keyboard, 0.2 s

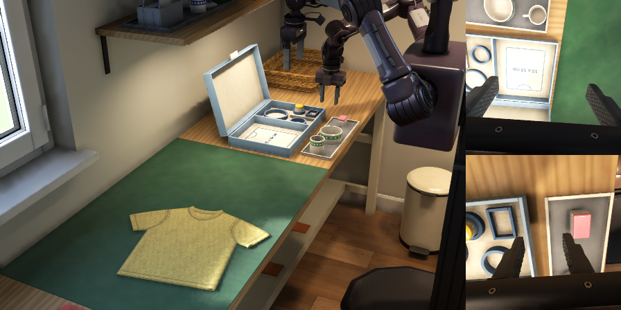R 360 855 2094, -1 100 1, 89 1 -46, 47. L 191 608 1846, 0 100 0, -44 0 -90, 110. Base. Camera 954, -1 46 89, 100 2 0

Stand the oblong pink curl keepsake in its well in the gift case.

R> d28 f6 s16
